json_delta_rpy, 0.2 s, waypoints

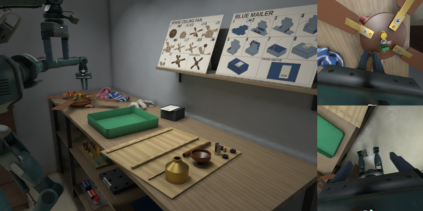R 404 -99 424, 0 0 -100, 0 -100 0, 110. L 141 756 138, 1 -1 -100, -99 -17 -1, 16. Base. Camera 843 -932 477, -7 96 -26, 100 8 1

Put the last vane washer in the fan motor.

{"right": {"position": {"x": 0.5, "y": -0.2, "z": -0.3}}, "left": {"position": {"x": -32.5, "y": 21.5, "z": -4.9}, "rotation": {"roll": 0.5, "pitch": 0.4, "yaw": -10.1}, "grip": 0.00}, "base": {"forward": 0.2, "left": -0.1, "turn_left": 0.0}}
